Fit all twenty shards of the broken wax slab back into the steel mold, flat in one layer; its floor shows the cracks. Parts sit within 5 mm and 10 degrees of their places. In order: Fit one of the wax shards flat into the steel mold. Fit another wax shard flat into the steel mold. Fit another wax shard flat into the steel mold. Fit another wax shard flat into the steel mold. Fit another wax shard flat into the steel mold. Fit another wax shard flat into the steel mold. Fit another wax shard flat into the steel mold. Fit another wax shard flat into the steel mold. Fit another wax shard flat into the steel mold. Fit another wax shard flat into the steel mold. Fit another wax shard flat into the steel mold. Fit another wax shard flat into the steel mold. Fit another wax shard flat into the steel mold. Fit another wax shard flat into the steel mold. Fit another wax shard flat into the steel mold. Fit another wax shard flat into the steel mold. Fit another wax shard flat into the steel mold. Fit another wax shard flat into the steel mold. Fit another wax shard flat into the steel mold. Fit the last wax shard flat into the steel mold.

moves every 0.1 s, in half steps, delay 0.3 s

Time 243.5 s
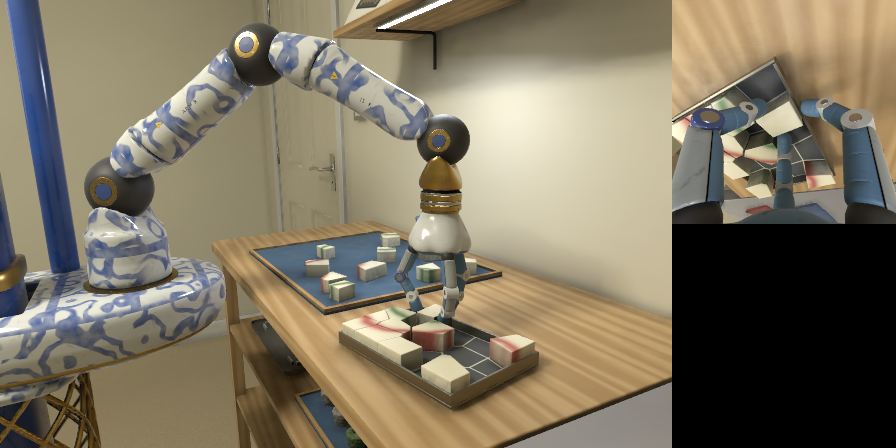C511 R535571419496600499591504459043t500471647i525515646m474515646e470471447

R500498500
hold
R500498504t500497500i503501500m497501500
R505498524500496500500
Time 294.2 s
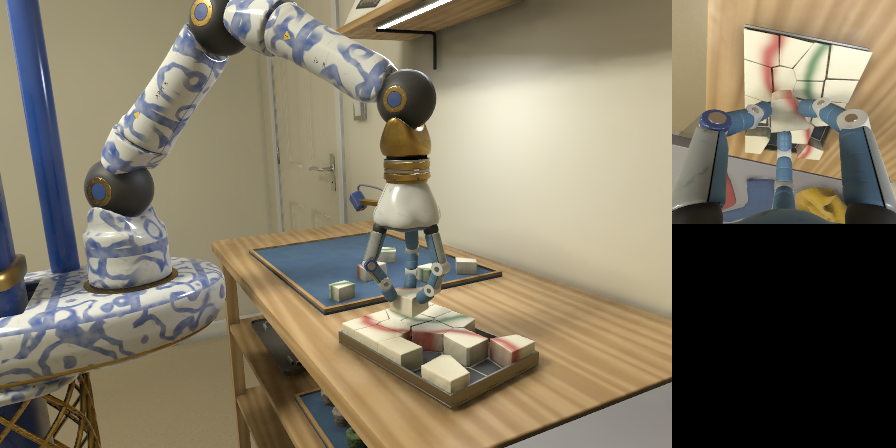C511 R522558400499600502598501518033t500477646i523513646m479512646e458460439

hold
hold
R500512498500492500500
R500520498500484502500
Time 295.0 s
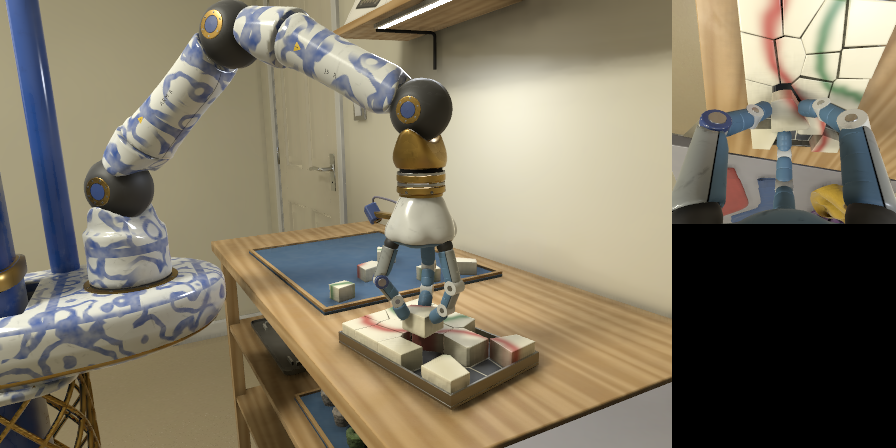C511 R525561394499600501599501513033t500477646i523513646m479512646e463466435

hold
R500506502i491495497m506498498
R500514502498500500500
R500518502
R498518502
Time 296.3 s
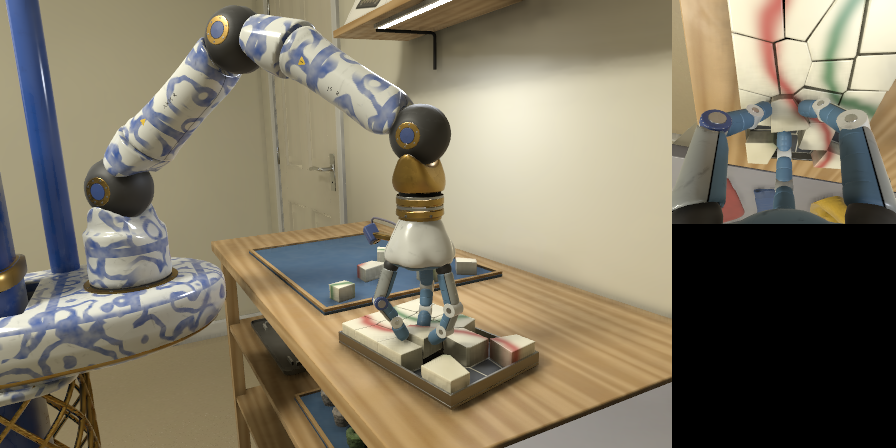C511 R524569395499600500599501515033t500477646i523513646m479512646e465468434

Rt500499500i501500500m499500500
Rt500499500i501501500m499500500
Rt500498500i502501500m498501500
Rt500498500i502501500m498501500
Rt500496500i503502500m497502500
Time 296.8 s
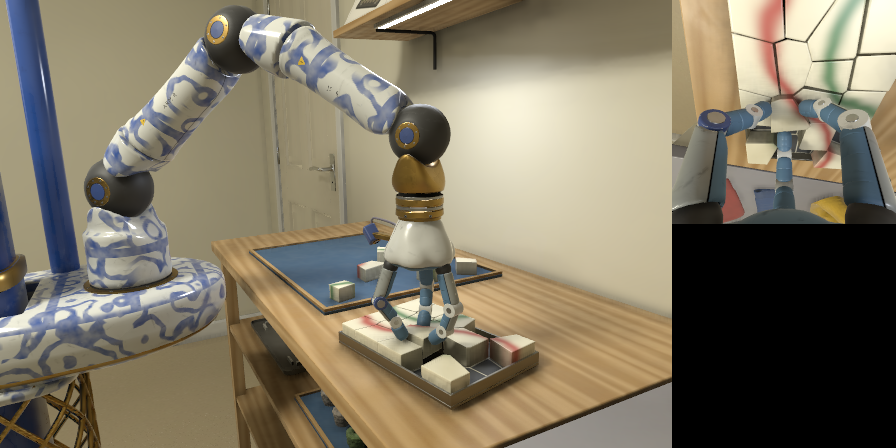C511 R524569395499600500599501515035t500476646i523514646m478513646e465468435

Rt500497500m499501500
hold
hold
hold
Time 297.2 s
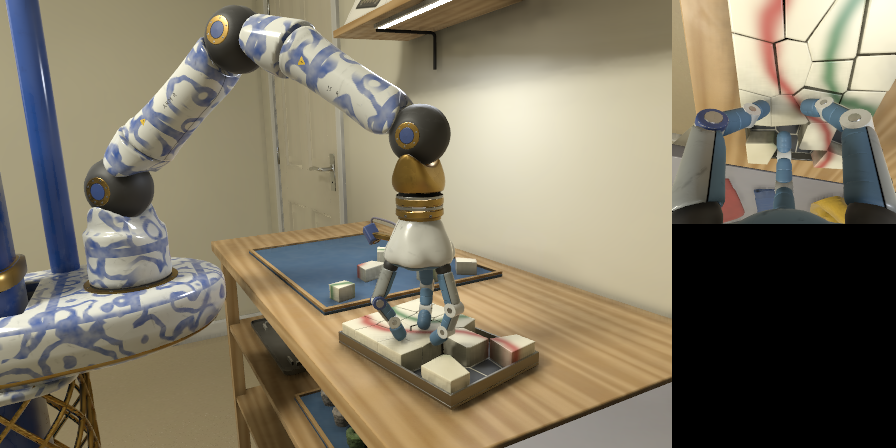C511 R524569395499600500599501515040t500473646i525515646m476514646e465468435

R500496500
R500492500
R500484500t500499500m499500500
R500480500i499499500
R500486500t500499500
R500494500
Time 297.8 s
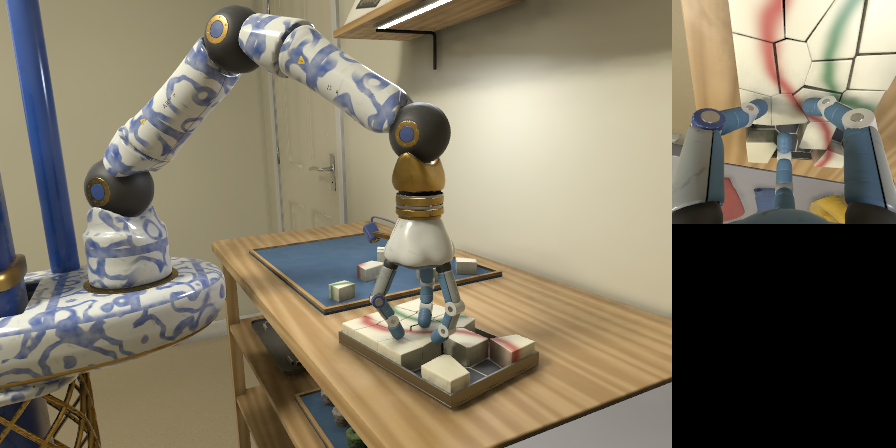C511 R524568395499600500599501515043t500471646i527516646m476515646e464467435

hold
hold
R503498520500508500500t500499500m499501500
R509494545500518500500
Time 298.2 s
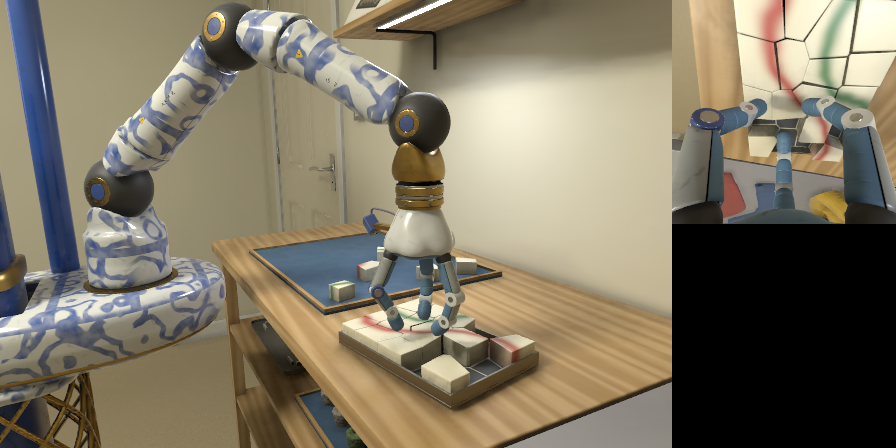C511 R524565395499600500599501515043t500470646i526515646m475515646e464466435

R518486575500528500500
R522482595500538500500e502488562
R526486610500544500500
R527492616500544500500
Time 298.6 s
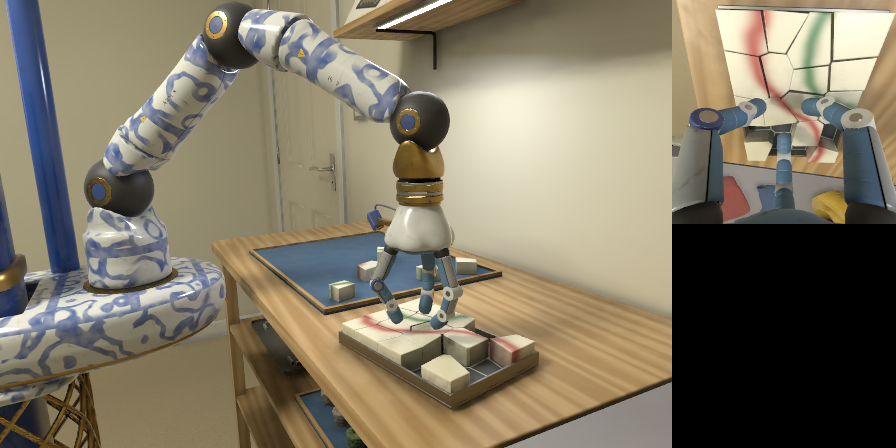C511 R525565399499600500600501509044t500470646i526515646m474515646e464465437

R525496616502544500500
R525498618502546498500
R527500618500546498500
R527500616500544500500
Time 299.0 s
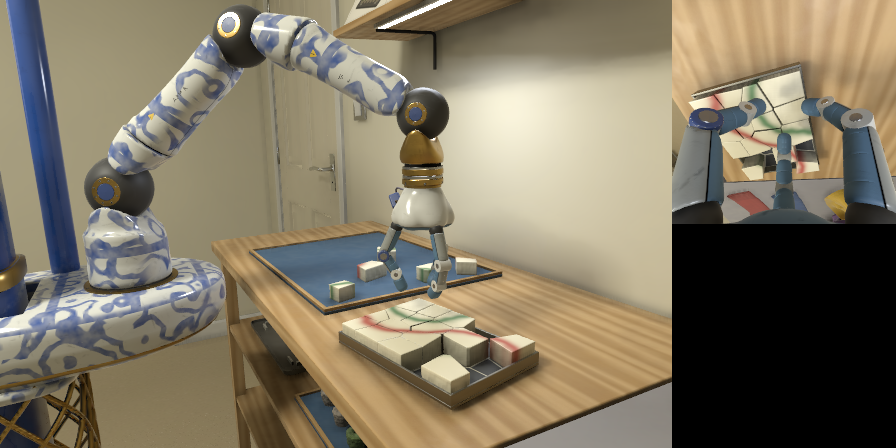C511 R531562424499600500597501476044t500469646i526515646m474516646e464463451

R527502614502544500500
R525506614502544498500
R524512610502542498500
R522516601502540500500
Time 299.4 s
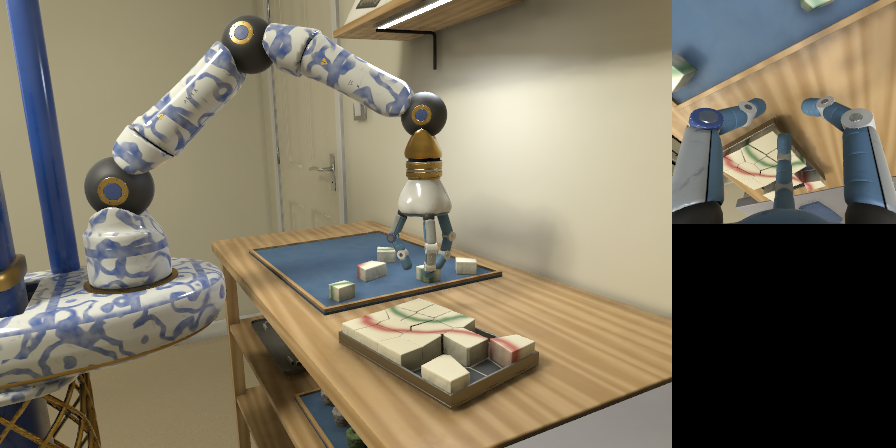C511 R536562448499600500584501446044t500469646i526515646m474516646e464464464

R517516579500532500500
R513510555500522498500
R506504526
hold
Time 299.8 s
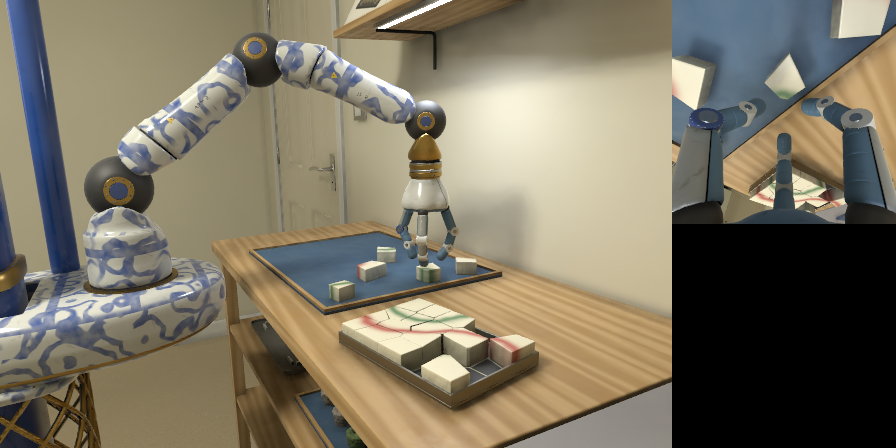C511 R541564470499600501564501423044t500469646i526515646m474516646e466469475

hold
hold
R504508500
R508518500500502502500
R508526502
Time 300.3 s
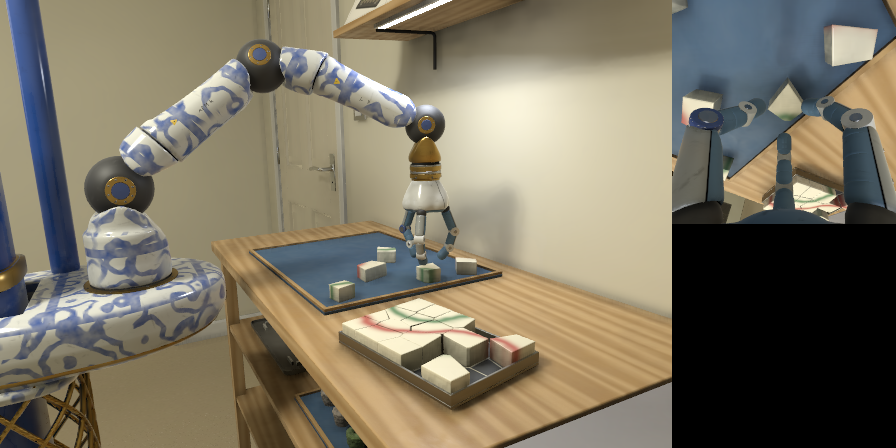C511 R542565475500600501559501419044t500469646i526515646m474516646e467471479

R504528502
R500518500
hold
hold
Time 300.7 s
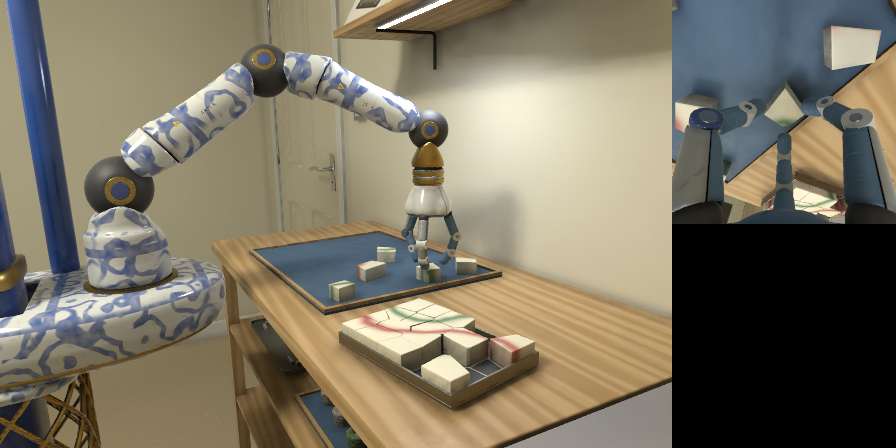C511 R543569475499600501558501419044t500469646i526515646m474516646e469474479

R500500500
Rt500502500i498499500m501499500
Rt500504500i496498500m503498500
Rt500504500
Rt500504500i496498500m503498500
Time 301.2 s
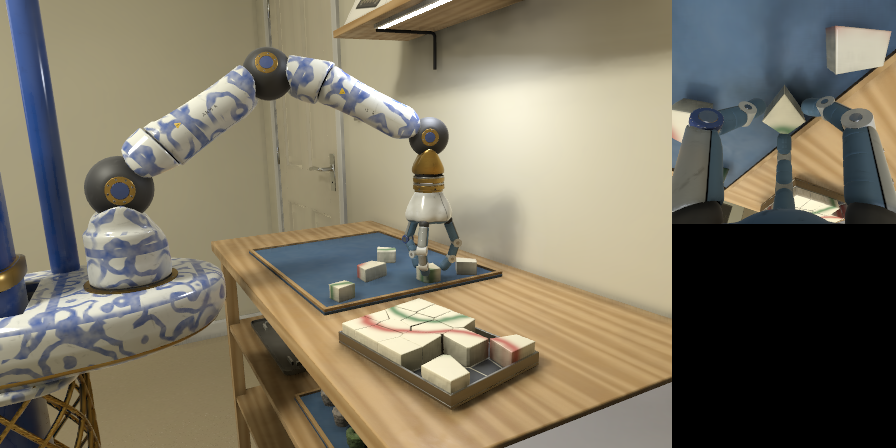C511 R543571475499600501558501419044t500469646i526515646m474516646e469475479

Rt500504500i496498500m503498500
Rt500500501i500500501m499500500
Rt500503499i496498499m504498499
Rt500506497i492495496m508495497
R500498500
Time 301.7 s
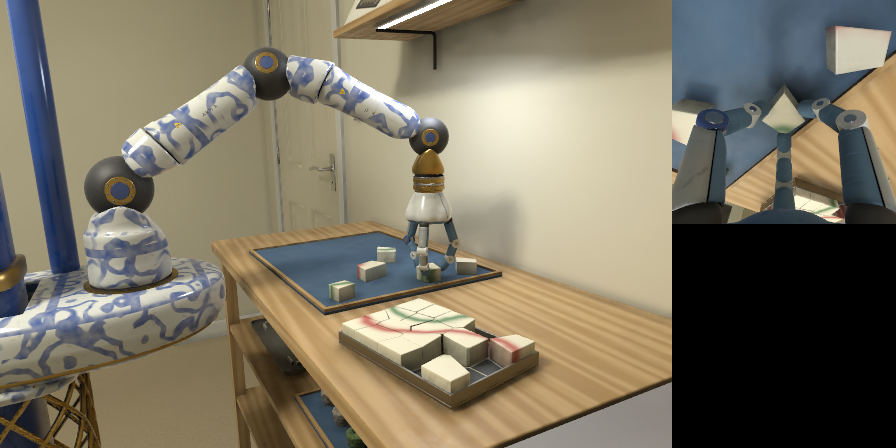C511 R543571475499600501558501419036t500474647i522513647m476514646e469475479

R500488500
R500474500
R498458500
R498450496
R495458478500498500500
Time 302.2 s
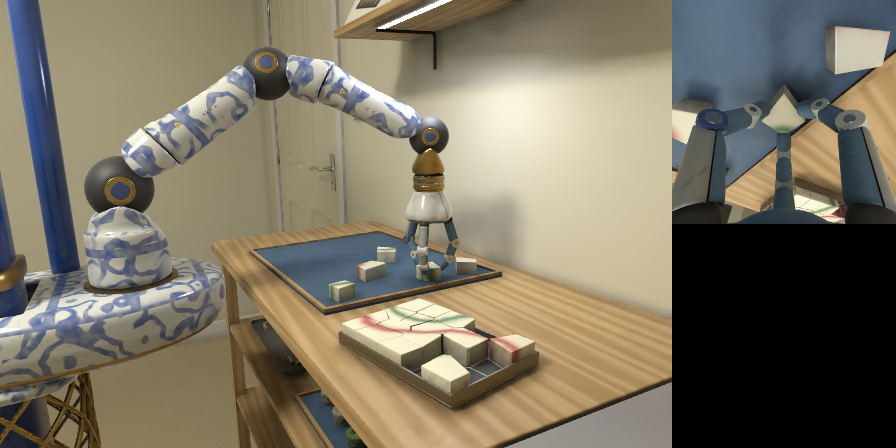C511 R543570475499600501558501419034t500475646i521512646m477513646e469475479

R493472453500496500500
R489476421500492500500
R484474393500490500500
R483478379500490500500
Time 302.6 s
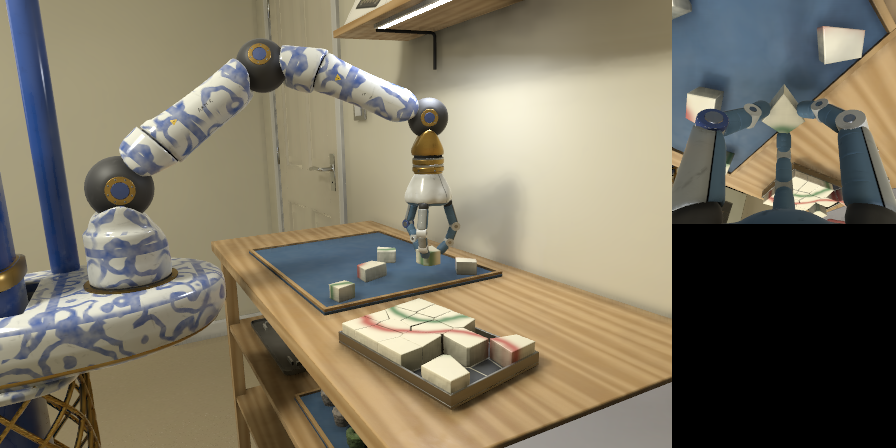C511 R543562475500600501558501419034t500475646i521512646m477513646e467471478

R481486375500490500500
R481496375500488502500
R481498373498488502500
R481500373498488500500e507504448
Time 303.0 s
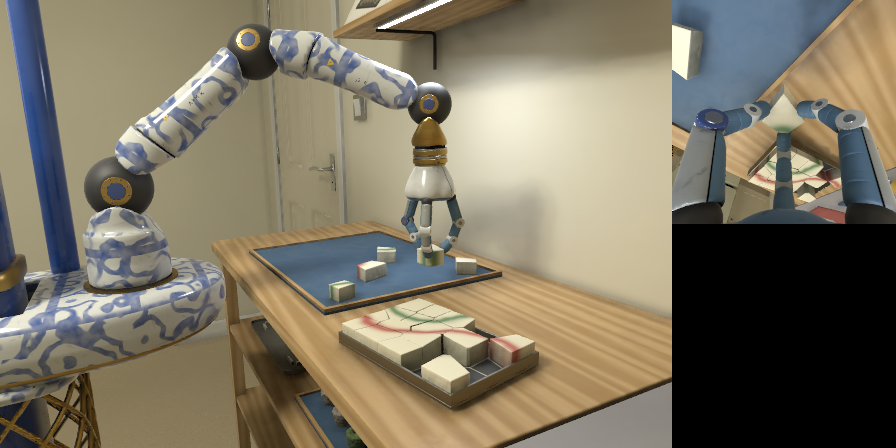C511 R540557454500600501564501423034t500475646i521512646m477513646e465466468

R481500375500490500500
R481502373500490500500
R481506373498488500500
R483510381498488500500
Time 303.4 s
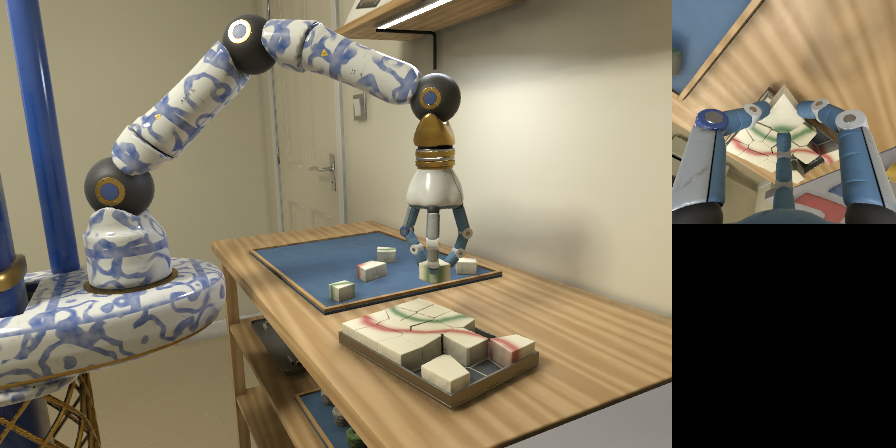C511 R537556431499600501569501428034t500475646i521512646m477513646e466465457

R482512391498490500500
R487512413500492500500
R491508441
R496502472498498498500
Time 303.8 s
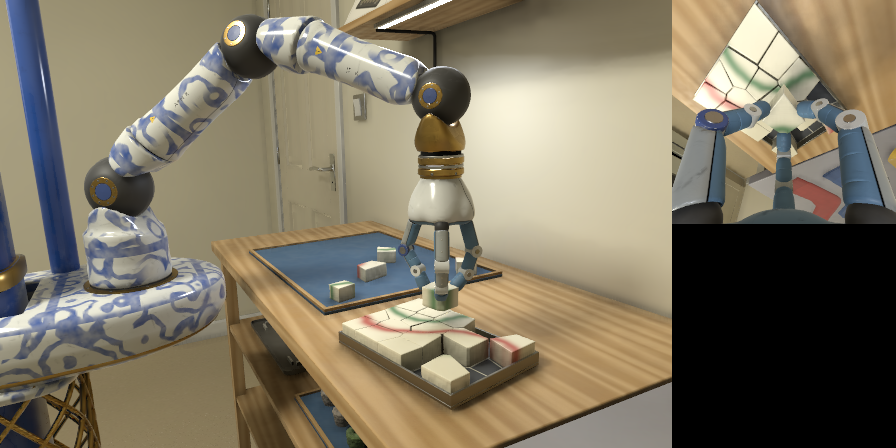C511 R533557401499600501576501435034t500475646i521512646m477513646e468469443

R498500492
hold
hold
R502510502494502504500
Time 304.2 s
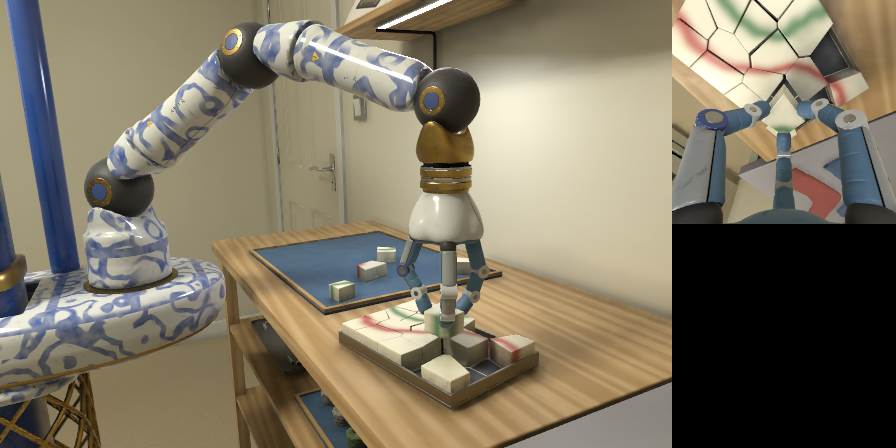C511 R531559388500600501578501438034t500475646i521512646m477513646e469473435

R502520504490502503500
R502524504492500504500
R500516500
R500508498i493497498m508496497
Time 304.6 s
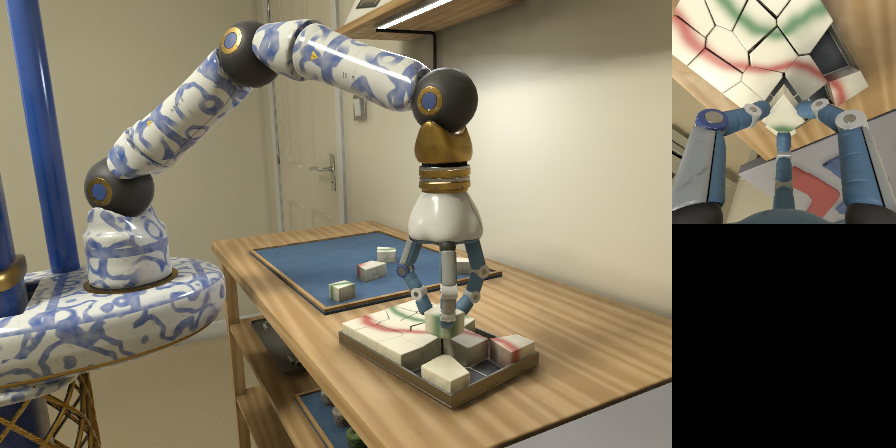C511 R531559388500600500578500438034t500475646i521512646m477513646e470473436

hold
hold
hold
R500506500
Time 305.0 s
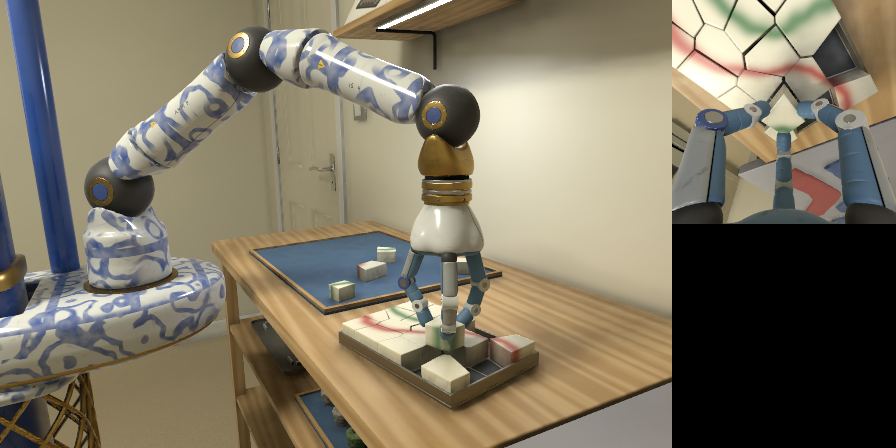C511 R531564388498600496578499437034t500475646i521512646m477513646e471474437

R500510500
R500512502
R498512502
R500514502
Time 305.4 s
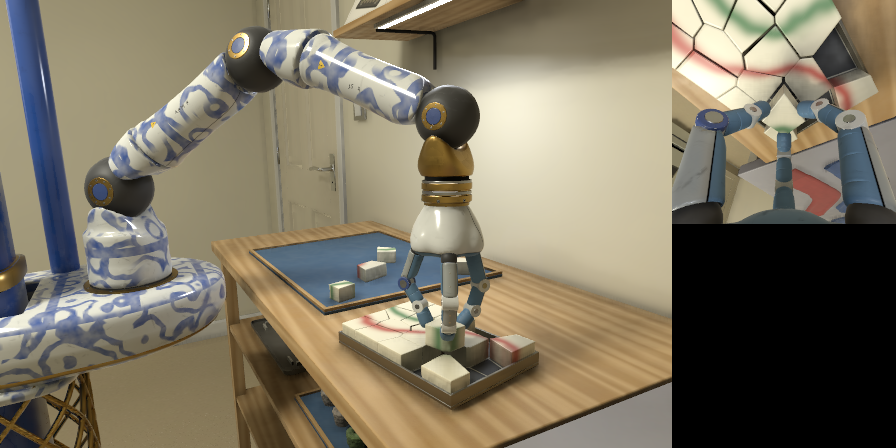C511 R531564388498600496578499437034t500475646i521512646m477513646e471475437

R500516500
R500510500
hold
hold
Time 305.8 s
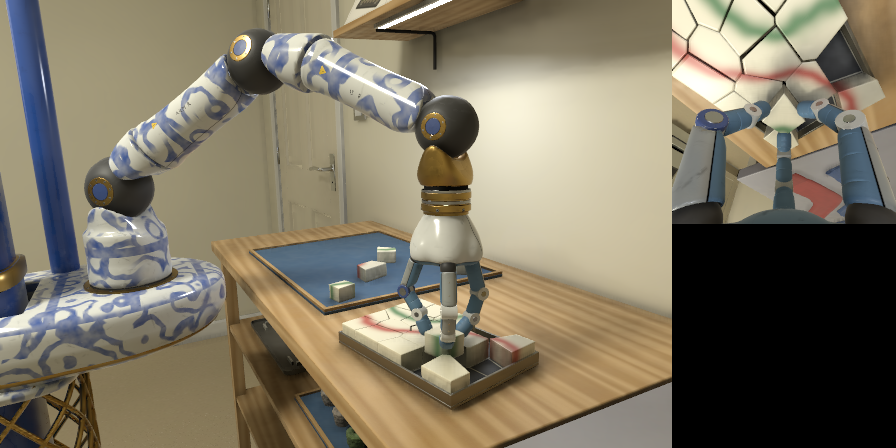C511 R531567388498600496578499438034t500475646i521512646m477513646e472475437

hold
Rt500502499i496498498m504498498
Rt500501500i499500500m501500500
Rt500499500i501501500m499501500
Rt500498500i501501500m499501500
Rt500498500i502501500m498501500
Rt500497500i502501500m498501500
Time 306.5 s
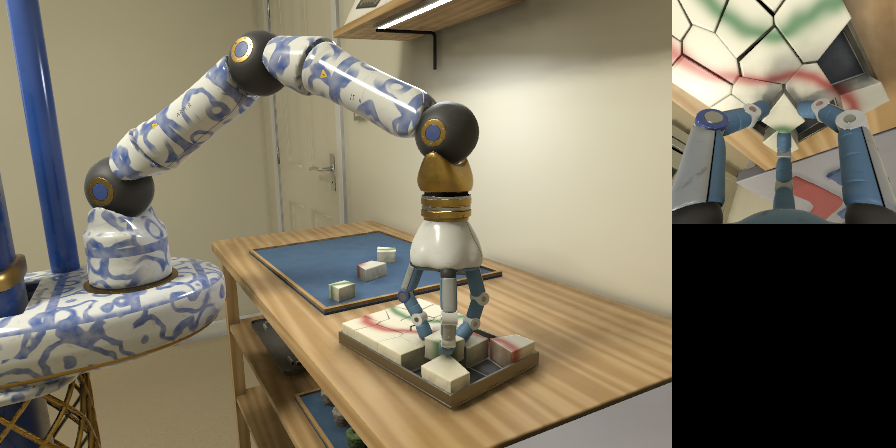C511 R531568388498600496578499437035t500474646i522513646m477514646e472476437

Ri504502500
Rt500498500
R500498500i502501500
R500494500
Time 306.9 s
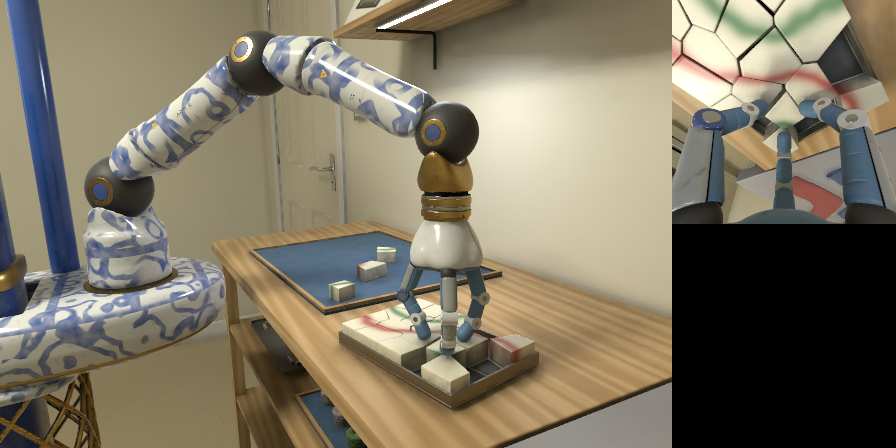C511 R531568388498600496578499437040t500472646i524514647m475515646e472476437

R500488500
R500482500
R500482500
hold
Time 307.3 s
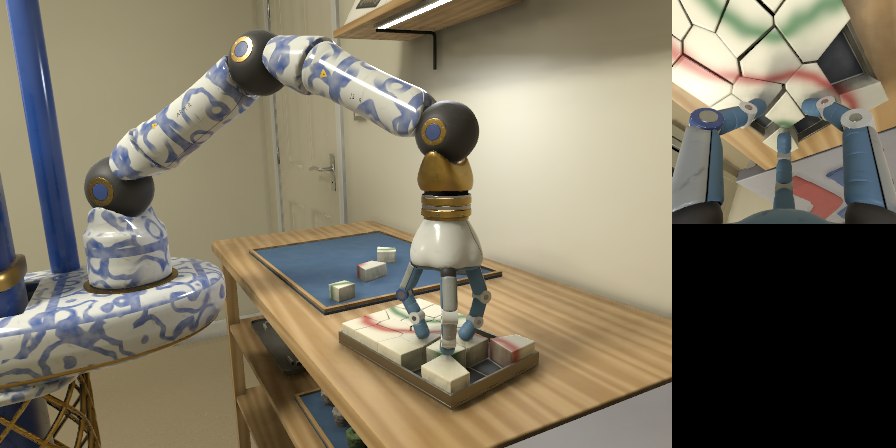C511 R531568388498600496578499437044t500470646i526515647m474515646e472476437

Rt500499500
hold
hold
R495496520500506500500t500498500i502501500m498501500
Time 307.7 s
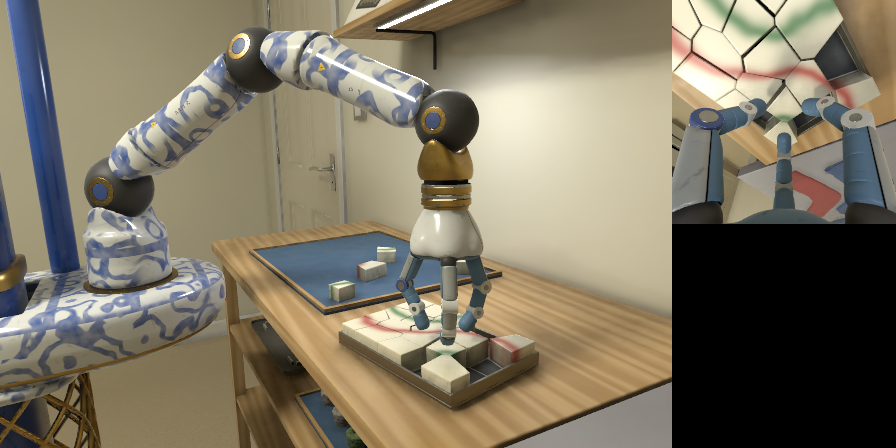C511 R531565388498600496578499437044t500470646i526515647m474515646e471475437

R491494546500512500500
R487490577500518498500i502501500m498501500
R484488599502522498500
R479486613502524498500
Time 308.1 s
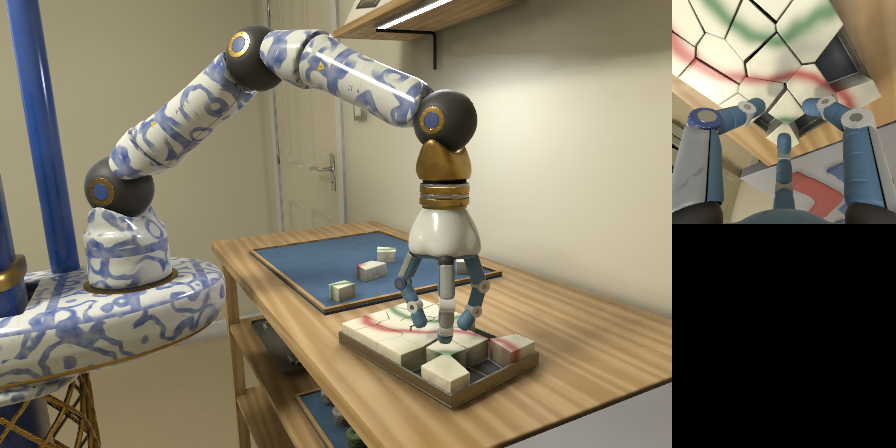C511 R531565390498600496577499436046t500469646i527515647m474516646e471474438

R479490617502526500500
R479494621502526500500
R479498619502526500500e470474568
R479500619504526500500
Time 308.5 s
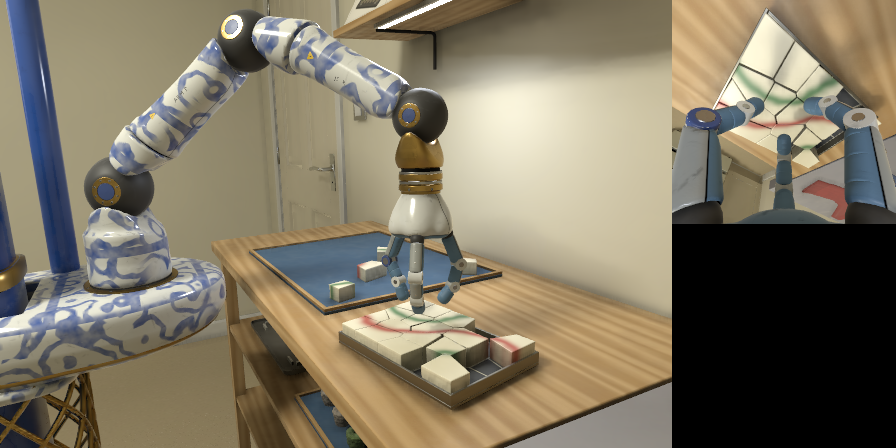C511 R527562412499600496565498424049t500467646i528516647m472517647e466465450

R479500619504526500500
R481500619504528500500
R479500617502526500500
R479504619502526500500
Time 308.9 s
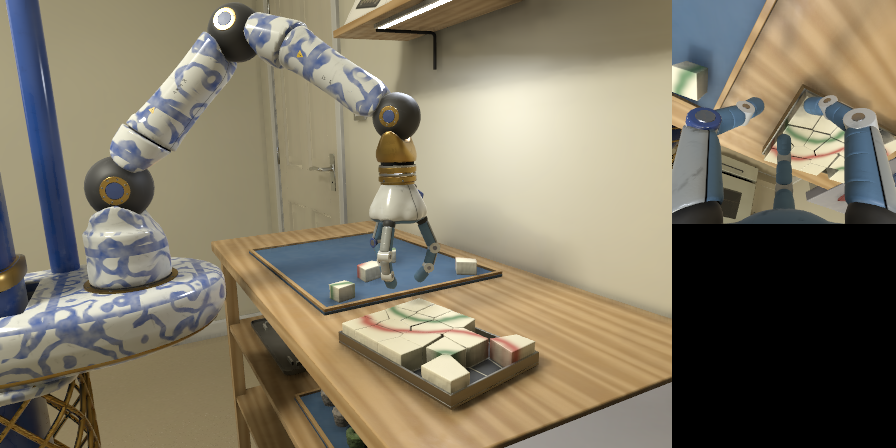C511 R522562437499600498549499413049t500467646i528516647m472517647e459459465

R479510619502526500500
R481514613504526500500
R482514605504524500500
R485512581502518500500
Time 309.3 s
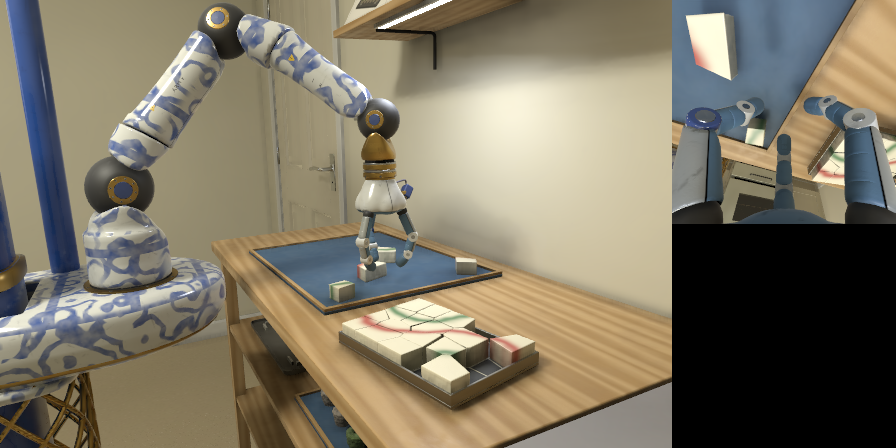C511 R518562459499600499534499406049t500467646i528516647m472517647e452456476

R489508553502512500500
R494504526
hold
R500500502
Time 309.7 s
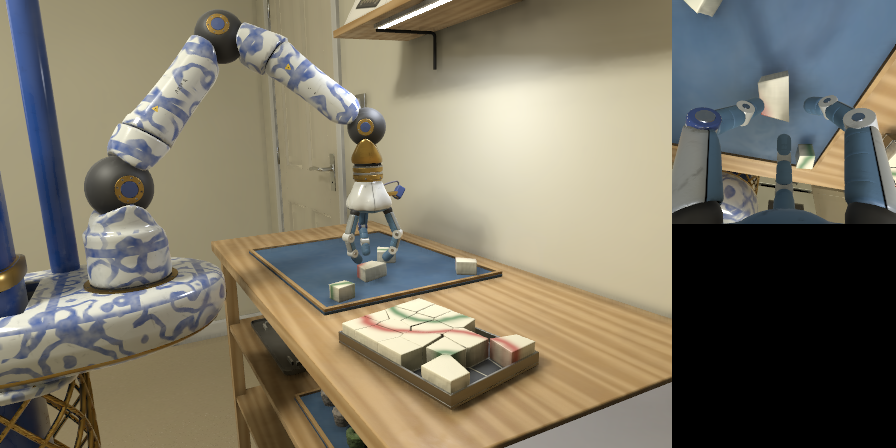C511 R514565480499600500518500402049t500467646i528516647m472517647e448456485

hold
R500500500
R500506498498500500500
R498514498
R498524500
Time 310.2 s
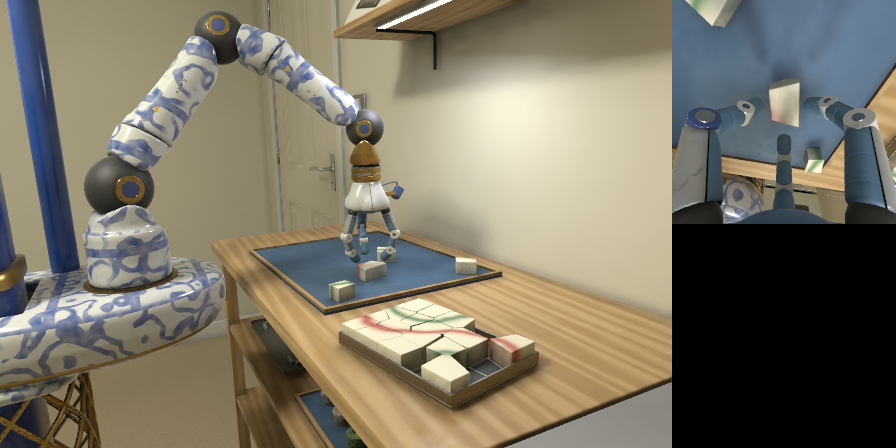C511 R514566484499600501515501401049t500467646i528516647m472517647e447457486

R500526500
R502518500
hold
hold
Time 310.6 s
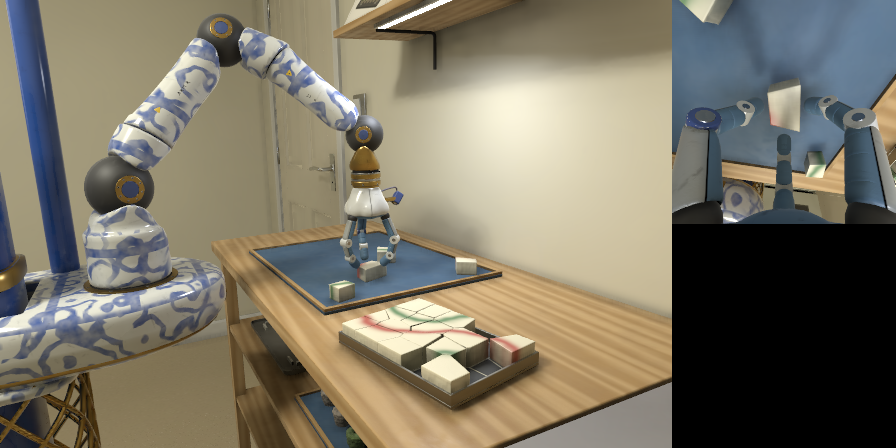C511 R513569483499600500515500401049t500467646i528516647m472517647e448458487

hold
R500500500t500504500i496498500m504497500
hold
Rt500504500i496498500m504498500
Rt500504500i496497500m504498500
